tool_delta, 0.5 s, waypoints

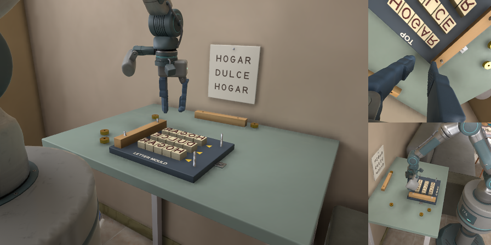R -47 225 793, 1 100 3, -100 1 10, 34. Base. Camera 311, 1 32 95, 100 -2 0

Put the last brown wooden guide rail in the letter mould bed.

R410394507506495411500 B500500500
